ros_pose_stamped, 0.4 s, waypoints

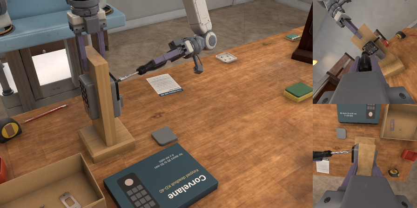R 711 8 285, 1 0 -100, 0 -100 0, 35. L 695 196 226, 20 -98 1, -74 -16 -65, 29. Camera 1365 -193 649, -69 41 -60, 52 86 -1
right_pose: {position: {x: 0.7109, y: 0.0083, z: 0.2852}, orientation: {x: 1.000, y: -0.002, z: 0.004, w: 0.000}}
right_gripper: {position: 0.0352}
left_pose: {position: {x: 0.6953, y: 0.1962, z: 0.2265}, orientation: {x: 0.357, y: -0.606, z: 0.672, w: 0.232}}
left_gripper: {position: 0.0287}

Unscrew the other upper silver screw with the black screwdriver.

right_pose: {position: {x: 0.7088, y: 0.0100, z: 0.2780}, orientation: {x: 1.000, y: 0.001, z: 0.001, w: 0.001}}
right_gripper: {position: 0.0251}
left_pose: {position: {x: 0.6945, y: 0.1983, z: 0.2225}, orientation: {x: -0.006, y: -0.711, z: 0.687, w: -0.150}}
left_gripper: {position: 0.0189}
